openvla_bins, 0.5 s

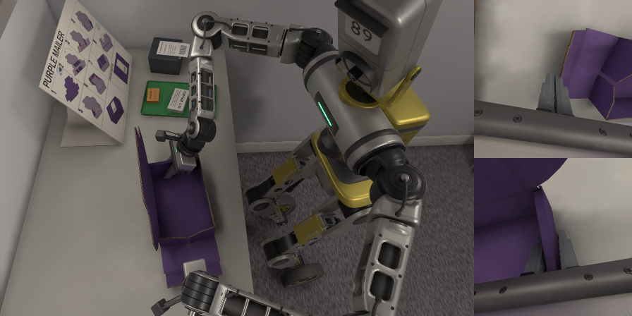R -213 40 995, -58 55 60, -25 -82 51, 17. L -98 306 790, -15 30 94, -21 -94 27, 0. Base. Camera 892, 8 -54 -84

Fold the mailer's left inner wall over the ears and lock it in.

128 128 128 128 128 128 40 120 119 157 166 120 135 12 128 128 128
